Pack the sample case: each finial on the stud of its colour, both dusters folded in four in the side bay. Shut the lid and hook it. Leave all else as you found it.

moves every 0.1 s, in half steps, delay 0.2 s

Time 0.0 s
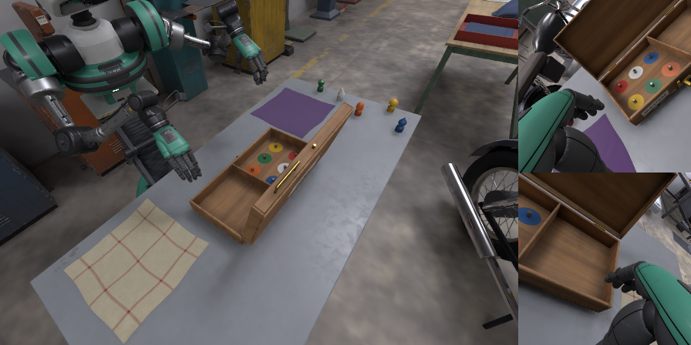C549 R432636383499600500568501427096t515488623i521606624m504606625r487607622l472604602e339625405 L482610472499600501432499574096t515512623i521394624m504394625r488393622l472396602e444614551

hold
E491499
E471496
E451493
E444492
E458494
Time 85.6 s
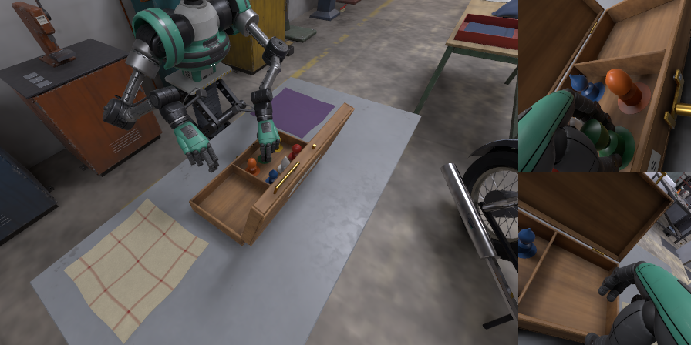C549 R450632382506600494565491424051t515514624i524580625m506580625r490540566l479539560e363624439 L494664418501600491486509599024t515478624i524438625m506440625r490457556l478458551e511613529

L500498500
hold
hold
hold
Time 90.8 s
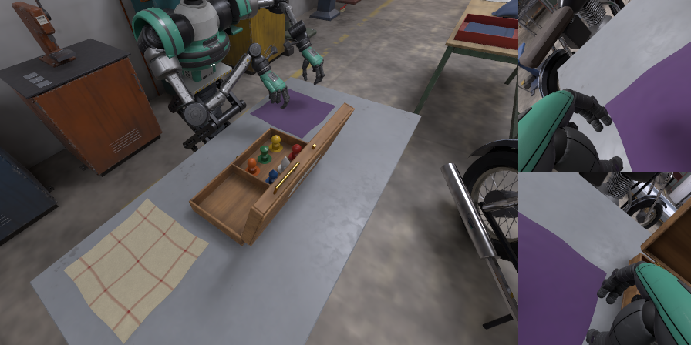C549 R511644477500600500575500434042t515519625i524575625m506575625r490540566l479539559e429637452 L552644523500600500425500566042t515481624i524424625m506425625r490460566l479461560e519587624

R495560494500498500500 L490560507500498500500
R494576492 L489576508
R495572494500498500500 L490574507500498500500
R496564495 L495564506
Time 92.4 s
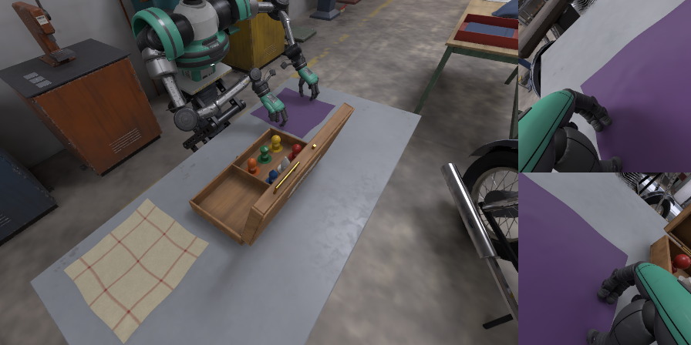C549 R510666475500600501577500436041t515519625i524574625m506575625r490540566l479539559e418642453 L550667525500600500424500565040t514481624i524425625m506426625r490460566l479461560e519593622

Rt500505500i500495500m500495500 Lt501496500i500505500m500504500
R500510497t500505500i500495500m500495500 Li500505500m500504500
Rt501506499i500495500m500496500 L500512503t500496500i500505500m500504500
Rt500506499i500495500m500496500 Li500505500m500504500
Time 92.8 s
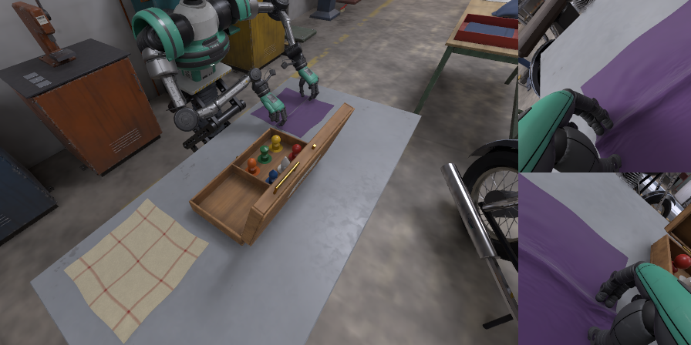C549 R510666475500600501577501436031t514522625i524568625m506568625r490540566l479539559e418642453 L550667525500600500424500565032t515478624i524431625m506432625r490460566l479461560e519594622

R500512500500500503500t500506500i500495500m500496501 Lt500496500i500505500m500504500
Ri500495500m500496500 L501510502t501495500i500505500m500504500
Rt500504500i500495500m500496500 Li500505500m500504500
Rt500505500i500495500m500496500 L501512502501500502500t501495500i500505500m500504500
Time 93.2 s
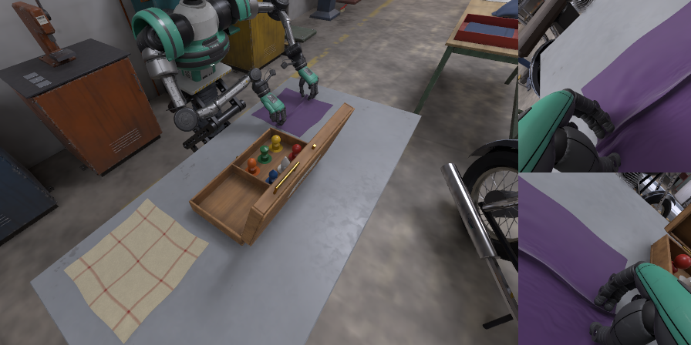C549 R510666475500600501577501436019t515528624i524562625m506563625r490540566l479539559e418642453 L550667525500600500424500565024t514476624i524437625m506437625r490460566l479461560e519593622

Rt500506500i500495500m500496501 Lt500495500i500505500m500504500
Ri500495500m500496501 L501510502t500495500i500505500m500504500
Rt501506499i500495500m500496500 Lt500495500i500505500m500504500
Rt501507500i500495500m500495500 L503512500t500494500i500505500m500504501
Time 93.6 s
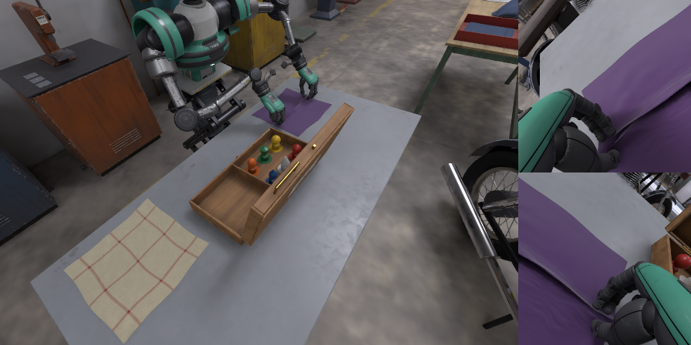C549 R510666476500600501577501436009t514532625i524555625m506557625r490540566l479539559e418642453 L550667525499600500424499565014t515472624i524443625m506442625r490460566l479461560e519593622

Ri500495499m500495500 Lt500494500i500505500m500504501
Rt500501500i500495499m500495500 L501512502t501494500i500505500m500504500
Rm500495500 L501512502501500502500t501493500i500505499m500505500
Rt500508498i499498499m500498499 Lt501498500m500505500
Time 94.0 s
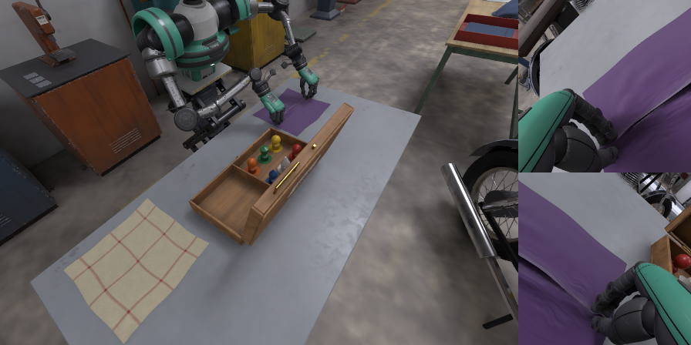C549 R510666475500600501577501436001t515536625i524550625m506553626r490540566l479539559e418642453 L550667525499600500424499565005t514468625i524449626m506447625r490460566l479461560e519594622

R499512498t501515496i498496498m500496497r500500498l500500499 L501512502m500506500
Rt502522493i497494497m499494496r500500497l500500497 L500512503t501488497i499504499m500503498r500500499l500500499
Rt502521493i497492497m499492496 Lt502481494i498506497m499505496r500500497l500500497
Rr500500497l501500497 Lt502476492i497509496m499507495l501500497
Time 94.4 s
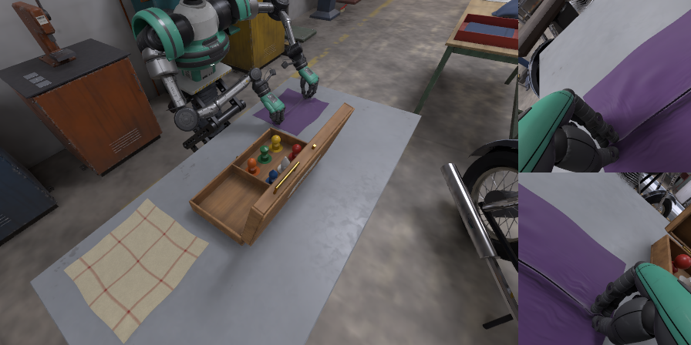C549 R510666475500600501577501436000t515537625i524550625m507552625r490540565l479539559e418642453 L550666525499600501424499565001t515468626i524452625m506451626r490460566l479461560e519594622

Rr500500497 Lr500500497l501499497
Rl501501498 Lr500500497l501499497
Ri498491496r500500497l500500498 Lr500500497
Rl500500498 Lr500500497l500500498
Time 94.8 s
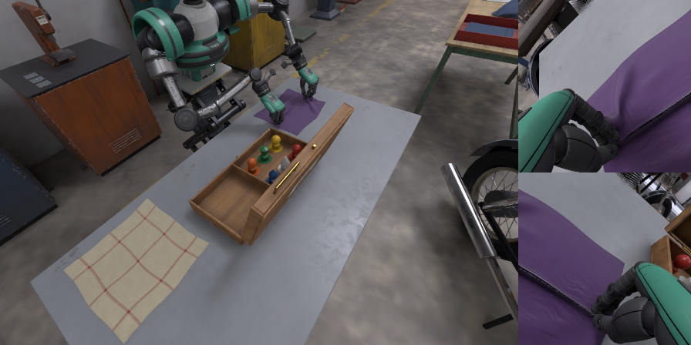C549 R510666475500600501577501436000t514539625i523550626m506552625r490540561l479539555e418642453 L550667525499600500424499565000t515465625i525452625m506451625r490460563l479461556e519594622

Rr500501497l500500498 Lr500500497l500500498
R500508500l500501498 L502506503l500500498
R500484500 L502482503r500499498l500499498
R500452500r499501499l500501499 L503450500r500499498
